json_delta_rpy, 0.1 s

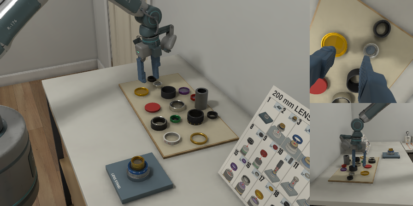R 680 153 76, 10 1 -99, 98 18 10, 47. Base. Camera 172 -1038 757, 33 78 -53, 92 -40 0

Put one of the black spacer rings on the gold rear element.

{"arm": {"position": {"x": 8.6, "y": 17.5, "z": -5.0}}}
